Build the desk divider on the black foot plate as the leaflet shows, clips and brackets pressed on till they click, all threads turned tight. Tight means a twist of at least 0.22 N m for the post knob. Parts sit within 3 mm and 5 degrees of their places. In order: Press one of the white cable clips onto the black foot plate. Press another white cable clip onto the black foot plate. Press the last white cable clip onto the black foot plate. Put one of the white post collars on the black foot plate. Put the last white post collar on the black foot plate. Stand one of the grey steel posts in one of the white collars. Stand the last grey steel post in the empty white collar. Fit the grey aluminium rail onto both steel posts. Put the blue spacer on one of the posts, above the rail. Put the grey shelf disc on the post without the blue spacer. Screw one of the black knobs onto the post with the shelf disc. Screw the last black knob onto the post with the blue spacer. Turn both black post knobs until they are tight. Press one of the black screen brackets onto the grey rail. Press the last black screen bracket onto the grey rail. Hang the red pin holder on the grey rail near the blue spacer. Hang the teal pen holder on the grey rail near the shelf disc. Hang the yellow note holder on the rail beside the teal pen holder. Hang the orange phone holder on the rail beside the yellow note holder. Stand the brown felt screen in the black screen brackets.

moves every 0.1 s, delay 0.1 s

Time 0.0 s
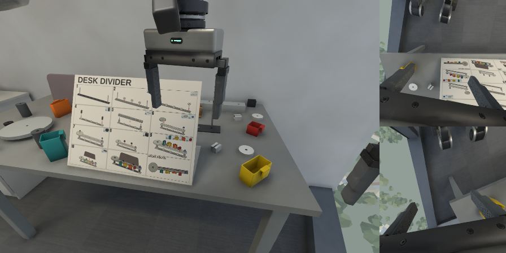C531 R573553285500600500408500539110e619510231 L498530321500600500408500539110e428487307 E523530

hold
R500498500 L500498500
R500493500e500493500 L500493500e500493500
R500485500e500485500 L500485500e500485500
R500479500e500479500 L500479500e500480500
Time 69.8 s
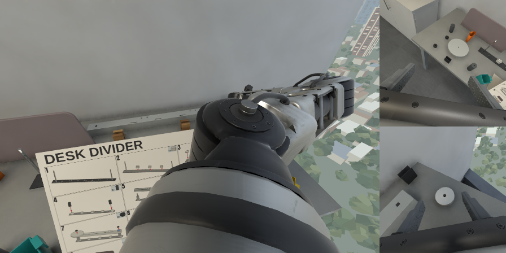C538 R563609422538564566587500450076e572539329 L378532200449569551571500571110e449507116 E425538

R500500500500500500500
R500501500
R501503502
R503506504
R505512508
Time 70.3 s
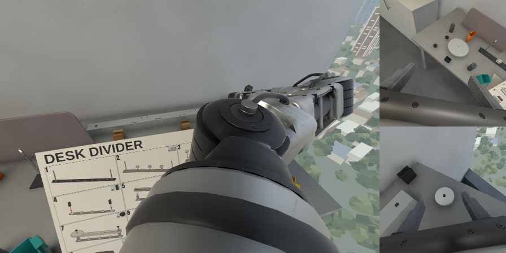C538 R564609422538564566587500450076e571540329 L378532200449569551571500571110e449507116 E425538

R506516511500501500500
R506516511
R506513509
R506511508
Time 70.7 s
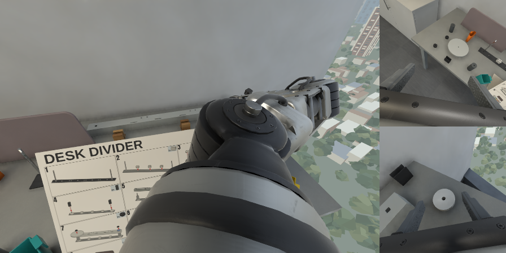C538 R566615426539564566586500450076e568543332 L378532200449570551571500571110e449507116 E425538

R505511508
R504509507
R503507505
R501503503
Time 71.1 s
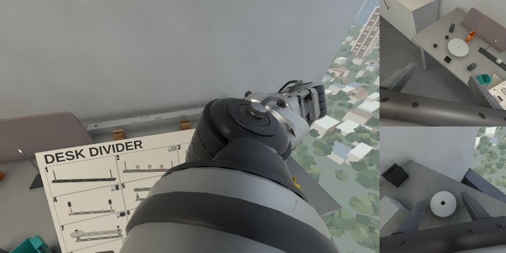C538 R568620430539564566586500449076e565546335 L378532200449570551571500571110e449507116 E425538

R500501501
hold
hold
R500500500500500500472
hold
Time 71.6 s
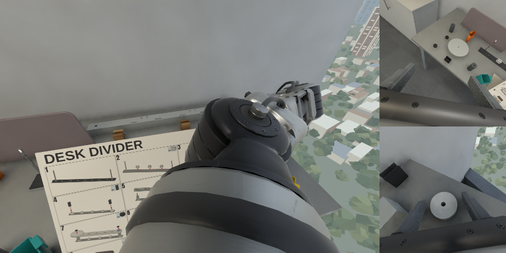C538 R569621431539564566586500450076e564546336 L378532200449569551571500571110e449507116 E425538

hold
hold
R501499500
R500496500500500500493
R500491500500500500504
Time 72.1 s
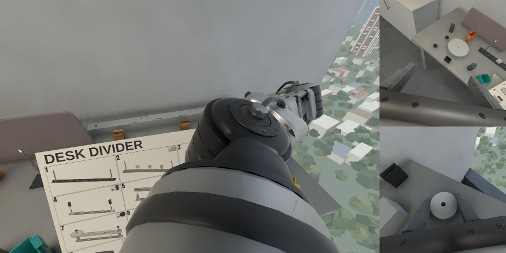C538 R569620431539564566586500450053e564546336 L378532200449570551571500571110e449507116 E425538

R500483500
R500478500
R500481500
R500488500
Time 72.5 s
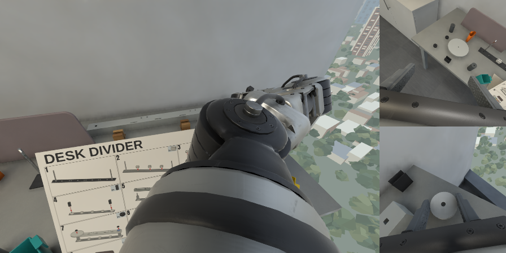C538 R569613431539564566586500450053e566542335 L378532200449569551571500571110e449507116 E425538

R500494500
hold
R500500500
hold
R499500500
R495499499
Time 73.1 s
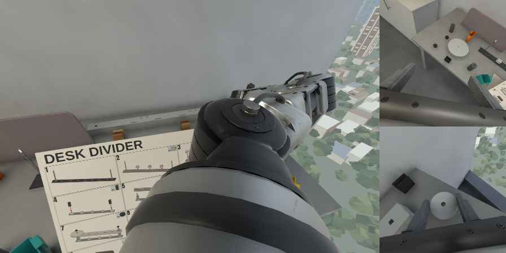C538 R569611431539564566586500450053e567540334 L378532200449570551571500571110e449507116 E425538

R489498497
R480496493499501499500
R470494490
R460493488498500499500
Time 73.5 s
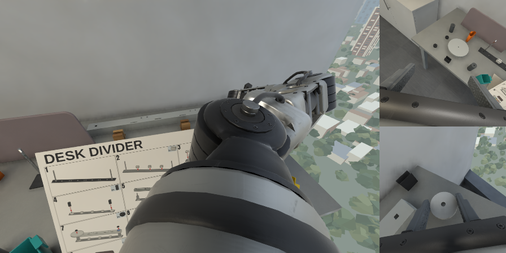C538 R564610429539564566586499449053e567540334 L378532200449569551571500571110e449507116 E425538

R453492485498500499500
R449492483498500499500e491501509
R449493482498499499500
R449493483498498500500
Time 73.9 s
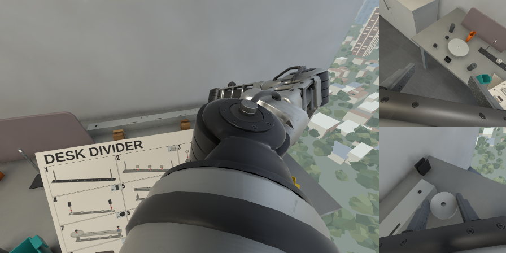C538 R545606423540565564586497449053e564539338 L378532200449570551571500571110e449507116 E425538

R449494482498497500500
R449495481498496500500e479490518
R448496481498496499500e476490519
R448496481498495499500e474496518
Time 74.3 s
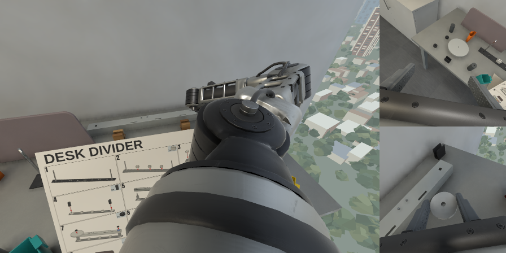C538 R522603415538567564588495453053e557537344 L378531200449570551571500571110e449507116 E425538

R448496481499494500500e474499516
R448496481499493500500e473499515
R448496481499491499500
R448496482499490499500
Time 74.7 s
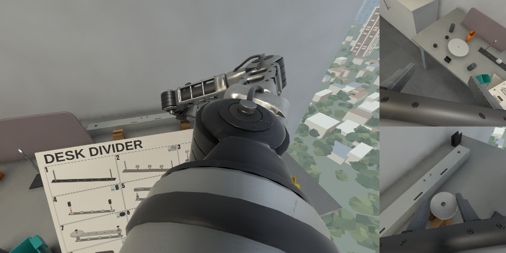C538 R500602406533568566592493461053e545535351 L378531200449570551571500571110e449507116 E425538

R448496482500489499500
R447495481501488499500
R447495480501486499500
R447495480501485500500
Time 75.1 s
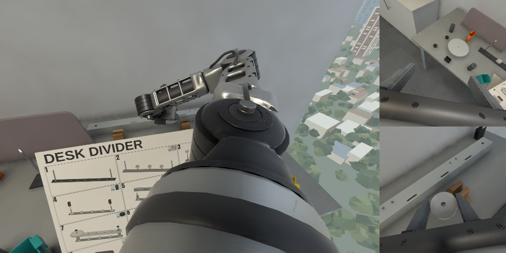C538 R477600398523567571597492477053e530534357 L378531200449570551571500571110e449507116 E425538

R448494480501484500500
R447493479501483500500
R447492479501482500500e468494502
R448492478501482501500e469493501
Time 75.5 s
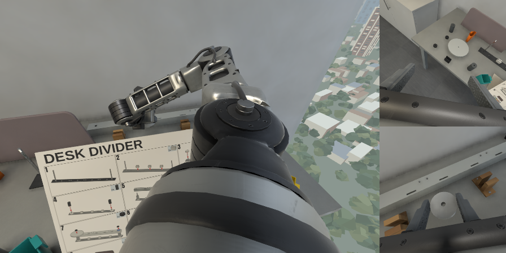C538 R454597389506566575600491500053e516533359 L378531200449570551571500571110e449507116 E425538

R448491478501482501500e471495499
R448490477501481501500e473496497
R448489476501481502500e472496496
R448489475501481502500e472495495
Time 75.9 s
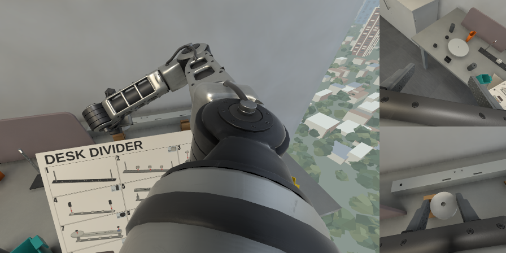C538 R431593380484565575596492527053e503531359 L378532200449570551571500571110e449508116 E425538

R449489475501481502500e473494494
R449488474500481502500
R450487473499481502500
R450486472498482502500
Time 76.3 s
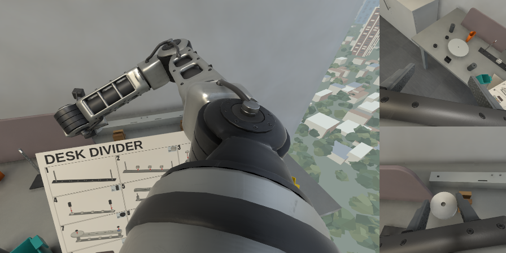C538 R408589369462563568585494553053e491528357 L378532200449569551571500571110e449508116 E425538

R451486472498482502500
R452486472498482502500
R454487472498482502500e477494489
R460488475498484501500e479493489
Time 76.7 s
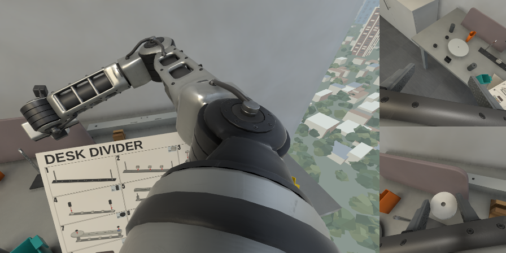C538 R387583356444564553568497574053e481526353 L378532200449570551571500571110e449508116 E425538

R468489479498488501500
R478492485498492501500
R487496492499495500500
R494498497
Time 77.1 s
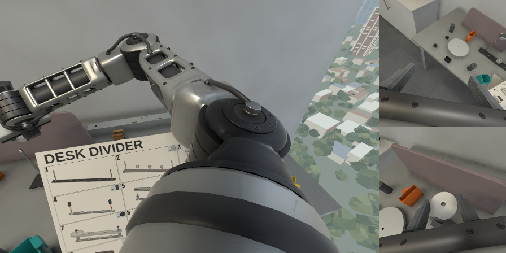C538 R373578347435564540553500585053e474524349 L378532200449570551571500571110e449507116 E425538

hold
hold
hold
R501501496
R501503492
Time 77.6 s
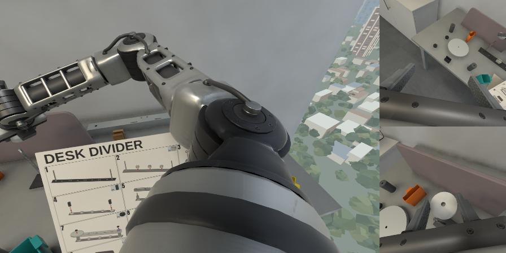C538 R371577346434564539551500586053e473524348 L378532200449569551571500571110e449507116 E425538

R501504485
R501506481499499500500
R501507484
R501508490
